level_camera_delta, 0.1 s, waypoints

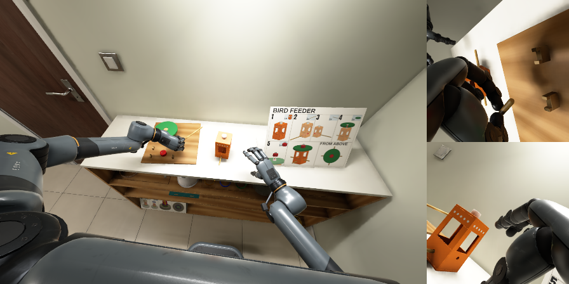R 167 594 351, -35 61 71, -29 -79 54, 95, tips 17 -9 123, 29 102 125, 6 103 124, -18 103 121. L -168 625 499, 40 62 68, -77 -18 61, 0, tips 17 -36 108, 25 -53 109, 6 -45 64, -13 -42 57. Head 7 52. Camera 692, 0 78 62, 100 0 0

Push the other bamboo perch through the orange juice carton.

R500500500500499499501t500500500i500500500m500500500r500500499 L499499505506515505500t502495498i500504498m500501501r500500500 E497500
